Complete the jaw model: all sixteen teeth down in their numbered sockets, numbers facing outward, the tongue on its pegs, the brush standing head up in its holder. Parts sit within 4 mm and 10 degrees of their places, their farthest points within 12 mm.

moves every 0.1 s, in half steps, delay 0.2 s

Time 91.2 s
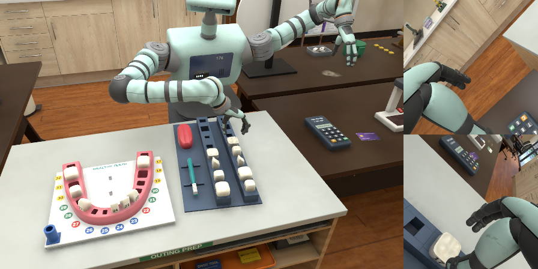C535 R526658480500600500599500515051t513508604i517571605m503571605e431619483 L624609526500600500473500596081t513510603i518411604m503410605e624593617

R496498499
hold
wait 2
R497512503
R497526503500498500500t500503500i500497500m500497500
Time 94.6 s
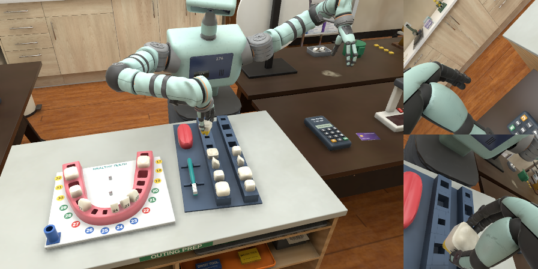C535 R498647472500600500533500594032t513516604i518561605m504561605e430607484 L624609526500600500473500596081t513510603i518411604m503410605e624593617

R432498484499426503500
R433498486499426503500
R433498486499426503500
R432498484499426503500
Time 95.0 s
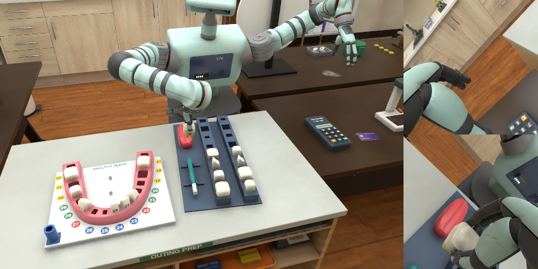C535 R484647468501600501477500597032t513516604i518561605m504561605e433598486 L624609526500600500473500596081t513510603i518411604m503410605e624593617

R432498484499426503500
R432498482499426503500
R432498482501426502500
R432498484500424500500
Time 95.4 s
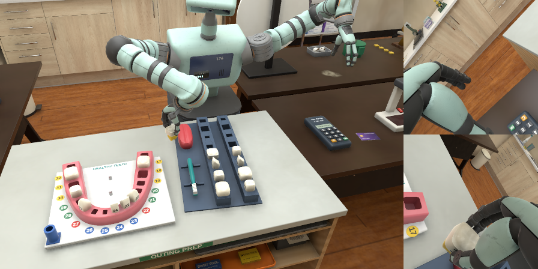C535 R470647464500600500429500570032t513516604i518561605m504561605e432587490 L624609526500600500473500596081t513510603i518411604m503410605e624593617

R434498484498426501500
R439498484499432503500
R446500488499440503500
R461510493498458501500
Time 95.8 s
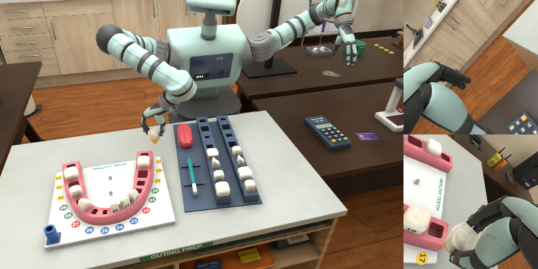C535 R456647460500600501402500521032t513516604i518561605m504561605e423581497 L624609526500600500473500596081t513510603i518411604m503410605e624593617

R475518496500476500500t503522494i499486497
R489520498500488500500
R496518499
R499510503
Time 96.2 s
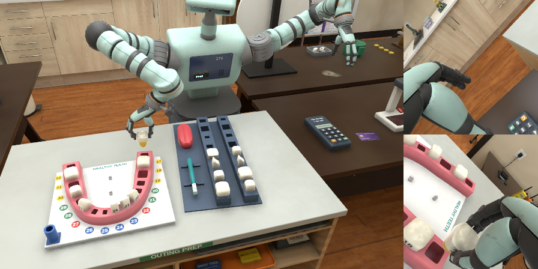C535 R448649458500600501401500488032t513516604i518561605m504561605e414581501 L624609526500600500473500596081t513510603i518411604m503410605e624593617

hold
R499496503
hold
R499498503
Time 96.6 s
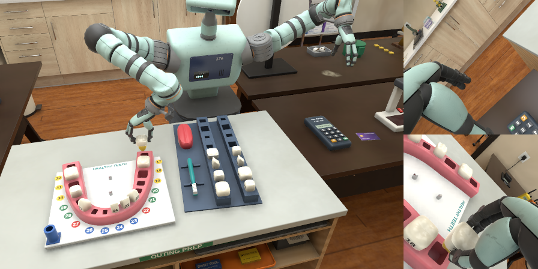C535 R447652458499600500401500486032t515516604i518561605m504561605e414582500 L624609526500600500473500596081t513510603i518411604m503410605e624593617

R499506503
R499516504501500497500
R499526504
R499532503501500497500
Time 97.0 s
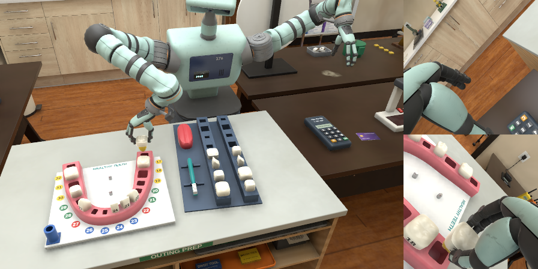C535 R447654458500600500401500486032t515516604i518561605m504561605e414582500 L624609526500600500473500596081t513510603i518411604m503410605e624593617

R499534503
R499532503
R498528501t500522494
R498524501
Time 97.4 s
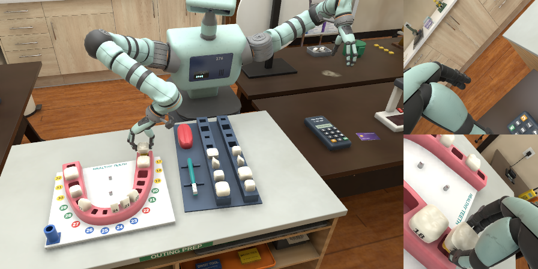C535 R448661459501600501401501486032t515516604i518561605m504561605e413586498 L624609526500600500473500596081t513510603i518411604m503410605e624593617

R499520503
R498516501
hold
R498504501
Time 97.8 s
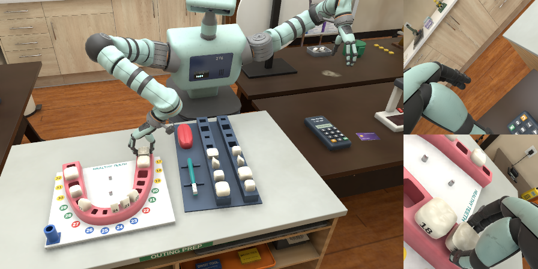C535 R448666459501600501401501486032t514516604i518561605m504561605e414589496 L624609526500600500473500596081t513510603i518411604m503410605e624593617

hold
hold
Rt501516496i499489497m500493498
R498498501t500506499i500496499m500498499
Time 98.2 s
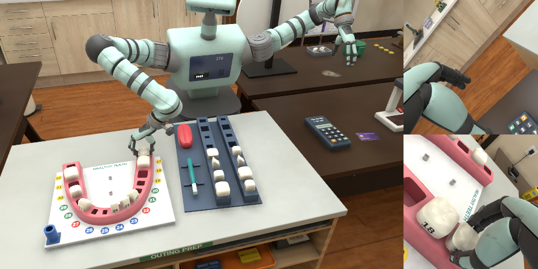C535 R448667458501600501401501486032t513516604i518561605m504561605e414589496 L624609526500600500473500596081t513510603i518411604m503410605e624593617

R498496501t500499500i500501500m500501500
R498494501t500499500m500501500
R498486501t500499500i500502500m500502500
R499474503t500498500i500502500m500502500
R499454503498502501500t500495500i500506500m500506500
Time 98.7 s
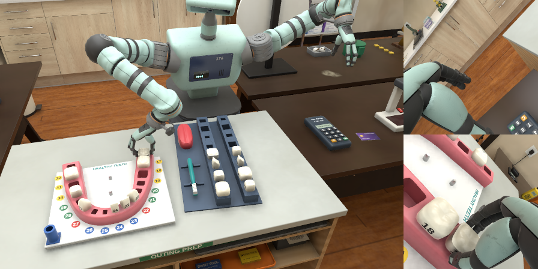C535 R447666458501600501401501486036t513514604i518563605m504563605e414589496 L624609526500600500473500596081t513510603i518411604m503410605e624593617

R503442503500504500500t500494500i500506500m500507500
R514454503500516500500t500496500i500505500
R525474504500530500500t500501500i500499500m500499500
R540488505500546500500i500498500m500498500
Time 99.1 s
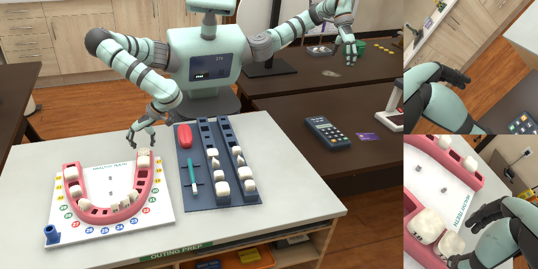C535 R448657458501600501401502489046t513509604i518568605m504569605e414585499 L624608526500600500473500596081t513510603i518411604m503410605e624593617

R553496504500560500500
R560498506500566500500
R561498510500570500500
R561498510500572500500
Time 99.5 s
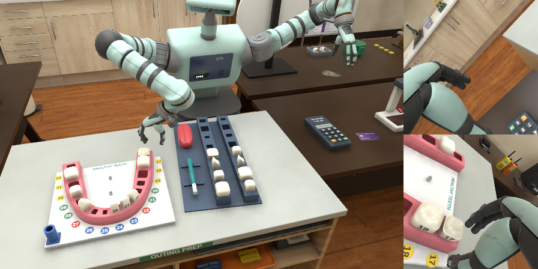C535 R458655459501600500404501528044t513511604i518567605m504568605e423585494 L624609526500600500473500596081t513510603i518411604m503410605e624593617

R560498508500572500500
R562500505499572498500
R562500507499572498500
R560498508500572500500
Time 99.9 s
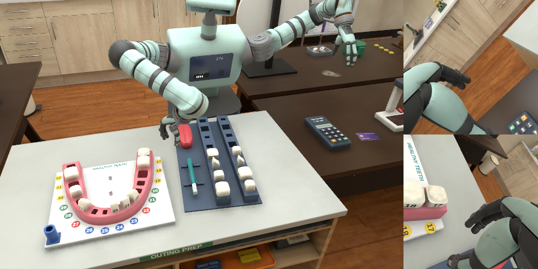C535 R473655461500600499433501575044t513511604i518567605m504568605e434591488 L624609526500600500473500596081t513510603i518411604m503410605e624593617

R560498508499572498500
R560498508499572498500
R560498506499574498500
R562498505499574498500
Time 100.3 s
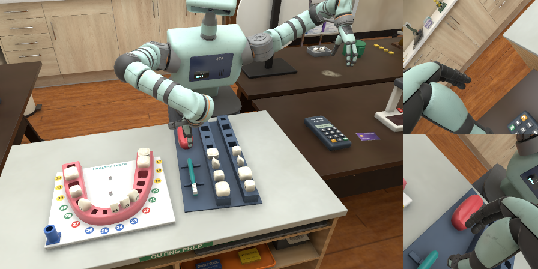C535 R487655462500600499483501599044t513511604i518567605m504568605e438600484 L624609526500600500473500596081t513510603i518411604m503410605e624593617

R562498507499572498500e493550494
R560498508499572498500
R560498506499574498500
R562498507499574496500
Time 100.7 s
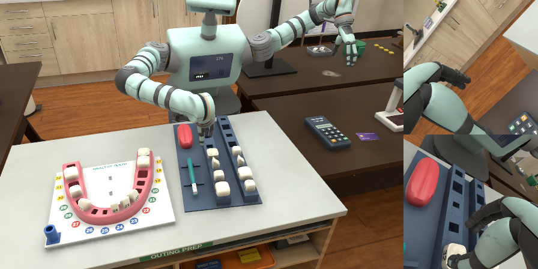C535 R502655463499600500538501592044t513511604i518567605m504568605e437610483 L624609526500600500473500596081t513510603i518411604m503410605e624593617

R562498507497572497500
R562498507497572497500
R560498506499570496500
R551502505499560496500
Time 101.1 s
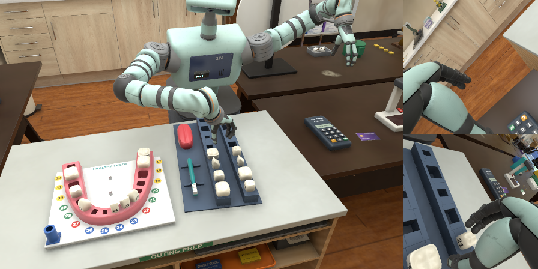C535 R516655464499600500582501557044t513511604i518567605m504568605e435617482 L624609526500600500473500596081t513510603i518411604m503410605e624593617

R538508505497546499500
R523512504497528499500
R510514503497514497500
R503510501
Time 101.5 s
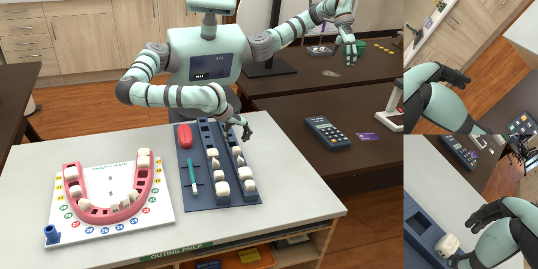C535 R526656465499600501598501520044t513511604i518567605m504568605e436620482 L624609526500600500473500596081t513510603i518411604m503410605e624593617

hold
R496496501500500500500
hold
R498498501
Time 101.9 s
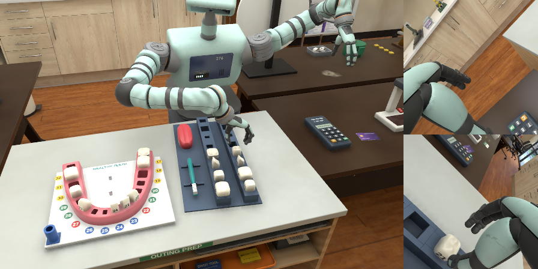C535 R527659465500600500599500516044t513511604i518567605m504568605e436621482 L624609526500600500473500596081t513510603i518411604m503410605e624593617

R498510501
R497524503t500503500i500497500m500497500
R497534503t500505500i500495500m500495500
R497538503i500495500m500495500
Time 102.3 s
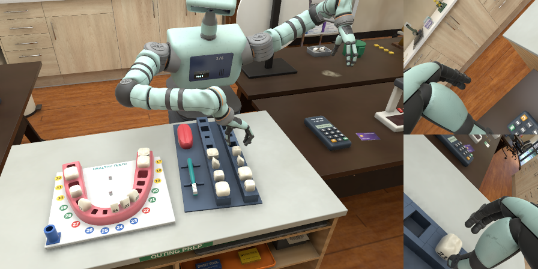C535 R527660465500600500599500516044t513511604i518567605m504568605e436622482 L624609526500600500473500596081t513510603i518411604m503410605e624593617

R496530501t500504500i500495500m500495500
R496518501t500504500i500495500m500495500
R499506503i500495500m500495500
R499500503t499504500i500495500m500495500
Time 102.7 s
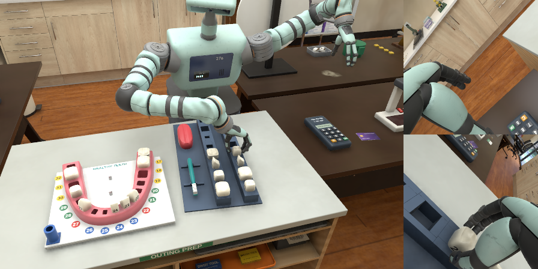C535 R527668465500600500599500516033t513516604i518561605m504562605e435626482 L624609526500600500473500596081t513510603i518411604m503410605e624593617

Rt499504500i500495500m500495500
Rt500501500i500499500m500499500
Rt501508498i500495498m500497498
Rt502517496i499490497m500495498
R496496501t502522494i499486496m500493497
R496488501
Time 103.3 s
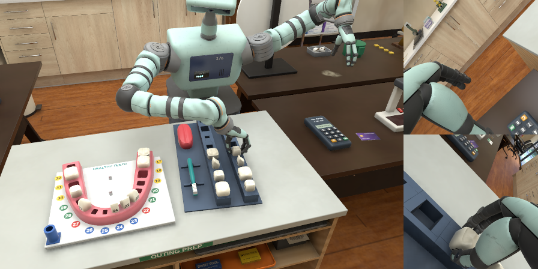C535 R527669466500600500599500516026t513519605i518557605m504557606e435627482 L624609526500600500473500596081t513510603i518411604m503410605e624593617

R498476501i500485495m500491497
R499450503
R497426503t502521493
R493414505500494500500
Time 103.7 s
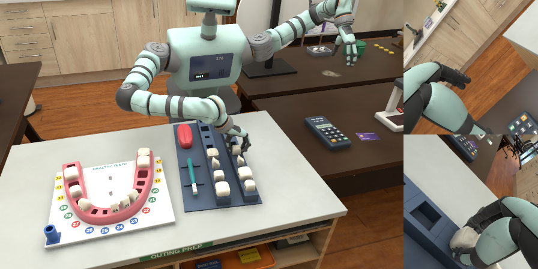C535 R527667465500600500599500516024t513520604i517557605m503557605e435626482 L624609526500600500473500596081t513510603i518411604m503410605e624593617

R487418505500486500500
R476440509500470500500
R462466514500452500500
R447486513500438500500
